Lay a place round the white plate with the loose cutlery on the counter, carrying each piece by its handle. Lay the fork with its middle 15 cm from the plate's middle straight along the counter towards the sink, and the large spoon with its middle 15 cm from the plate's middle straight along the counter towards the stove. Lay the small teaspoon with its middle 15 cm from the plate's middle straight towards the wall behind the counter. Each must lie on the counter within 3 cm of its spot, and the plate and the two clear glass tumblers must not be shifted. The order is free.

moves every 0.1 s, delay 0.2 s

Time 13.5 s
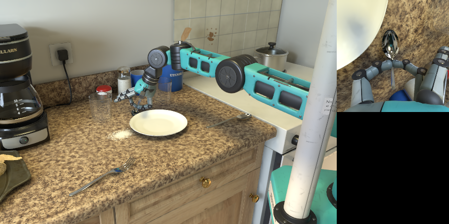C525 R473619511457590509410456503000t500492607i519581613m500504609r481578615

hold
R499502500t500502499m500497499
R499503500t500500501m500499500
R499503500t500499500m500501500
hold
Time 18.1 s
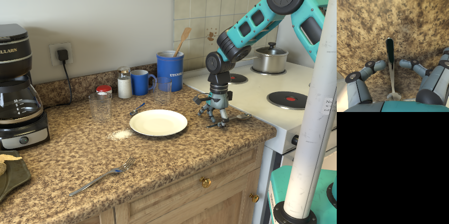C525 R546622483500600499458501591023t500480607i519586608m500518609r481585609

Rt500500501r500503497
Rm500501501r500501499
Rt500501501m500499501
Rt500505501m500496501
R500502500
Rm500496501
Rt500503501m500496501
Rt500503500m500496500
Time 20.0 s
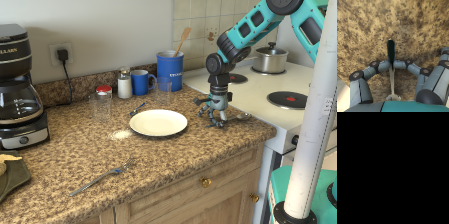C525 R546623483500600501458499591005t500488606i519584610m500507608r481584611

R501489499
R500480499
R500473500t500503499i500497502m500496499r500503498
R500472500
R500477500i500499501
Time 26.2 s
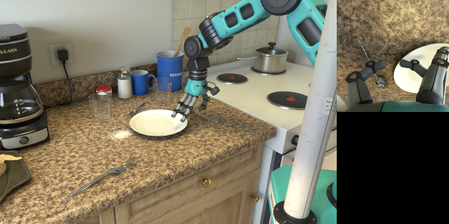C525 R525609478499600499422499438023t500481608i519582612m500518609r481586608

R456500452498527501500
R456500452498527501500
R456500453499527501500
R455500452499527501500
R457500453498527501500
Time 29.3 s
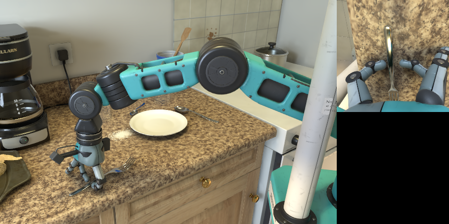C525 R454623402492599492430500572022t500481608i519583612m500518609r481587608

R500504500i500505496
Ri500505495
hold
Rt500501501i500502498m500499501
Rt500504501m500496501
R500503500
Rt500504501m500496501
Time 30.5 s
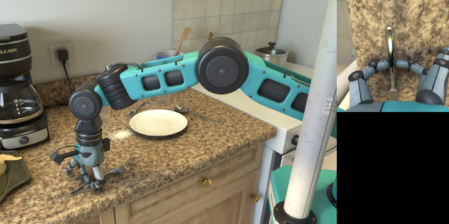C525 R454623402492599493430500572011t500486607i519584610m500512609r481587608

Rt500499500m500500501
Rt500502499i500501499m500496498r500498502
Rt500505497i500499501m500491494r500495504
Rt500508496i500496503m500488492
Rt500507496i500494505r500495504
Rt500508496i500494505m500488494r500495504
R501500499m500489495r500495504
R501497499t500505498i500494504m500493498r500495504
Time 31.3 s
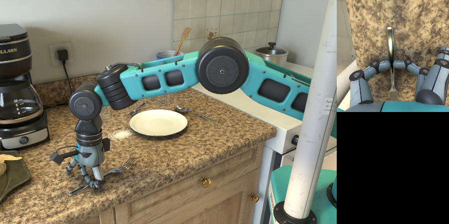C525 R454623402492599493430499572004t500488607i519582612m500506607r481586608

R501490500t500502500i500497502m500497499r500495504
R501480500i500499500r500495504
R500473500i500500499r500496503
R500473500t500503499i500499500m500495498r500496503
R500478501i500500501r500498502
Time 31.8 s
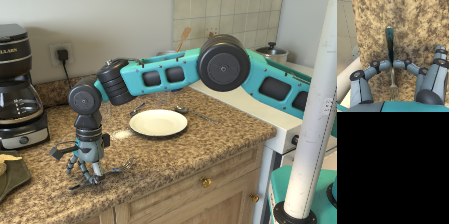C525 R454619402492599493430500572003t500489607i519577616m500506609r481581613

R500484500i500501500r500499501
R500492500
hold
hold
R500500502500498500500
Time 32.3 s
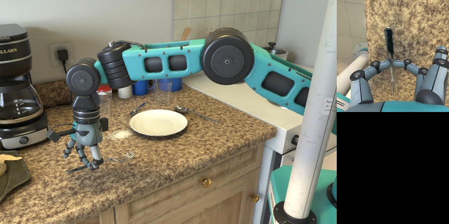C525 R454609402492599492430500571003t500489608i519578615m500506609r481578615

R501500505500496500500
R503500512501490500500
R506500521502482500500
R508500531503474500500
R510500537503468500500
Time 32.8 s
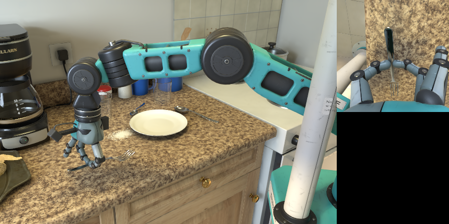C525 R455609404493599492425500566003t500489608i519578615m500506609r481577615

R511500541504465500500
R511500543504464500500
R511501543503463499500
R511503544503463499500
R511508542503464499500
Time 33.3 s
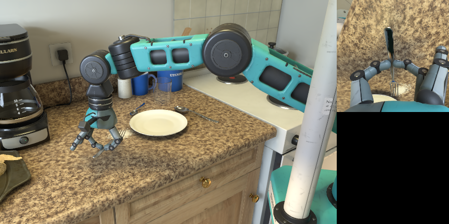C525 R460609424496600496401497516003t500489608i519578615m500506609r481577615

R510513540502465499500
R509519534502470499500
R507522526502477499500
R504520516501486499500
R502517509501493499500
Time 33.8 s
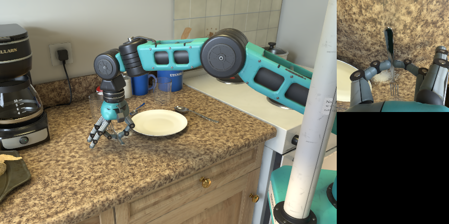C525 R466614445499600498411499455003t500489608i519578615m500506609r481577615

R500510502
R500506500
hold
hold
hold
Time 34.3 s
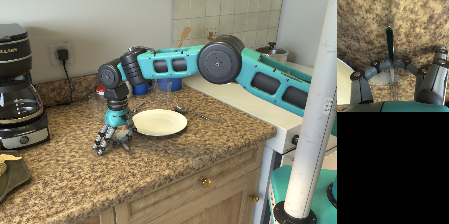C525 R467621450500600500418500443003t500489608i519578615m500506609r481578615

R500502500499500500500m500496498
R500503500t500501499m500499499
R500503500t500499500m500501500
hold
Rt500499500m500501500
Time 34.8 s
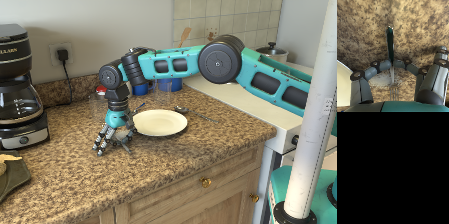C525 R467622450500600499418499443003t500489608i519578615m500506609r481578615

Rt500498500m500501500
Rt500496500m500504500
Rt500493500i500502498m500508500r500502498
Rt500495500i500504497r500504497
R500501499t500500499i500505496m500503500r500505496
R500499499t500498500i500507494m500503500r500505496
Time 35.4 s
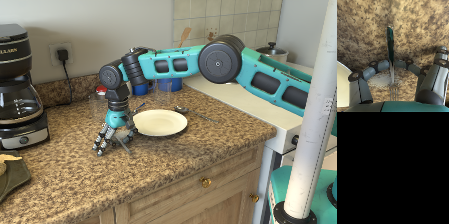C525 R467622450499600499418499443011t500485608i519579615m500510609r481579615

R500493500t500495501i500505496m500506500r500506495
R500485500t500491502i500503498m500509500r500503497
R500477499t500489501m500511500
R501471498t500488500m500512500
R505467494t500490501m500510501
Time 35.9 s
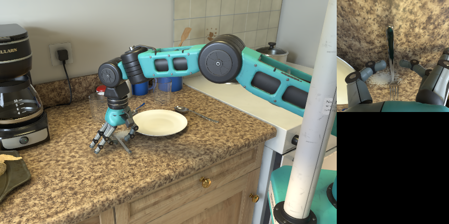C525 R467619450500600499418500443025t500479608i519586608m500519609r481586608

R510466487
R514466480
R518466474
R519468474
R518472476
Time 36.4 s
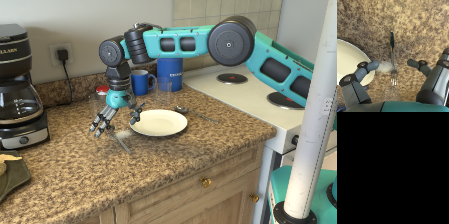C525 R471603444500600499418500443049t500467609i519586608m500531610r481586608

R513480482
R508488489
R503495495
hold
hold
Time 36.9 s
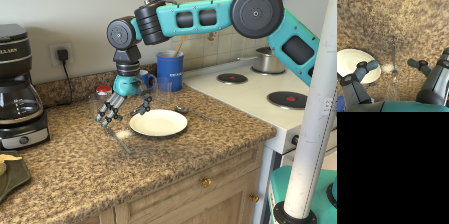C525 R478590434500600500418500443051t500466610i519586608m500532610r481586608

hold
R500500500
hold
hold
hold
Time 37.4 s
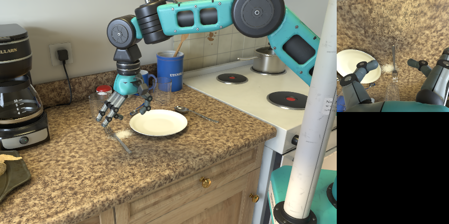C525 R478590433500600499418500443051t500466610i519586608m500532610r481586608

hold
hold
hold
hold
hold
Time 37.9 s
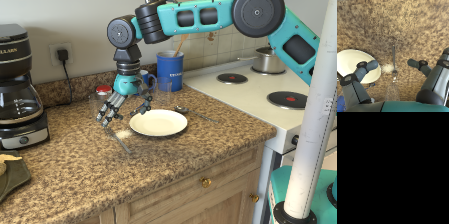C525 R478590433500600499418500443051t500466610i519586608m500532610r481586608

done
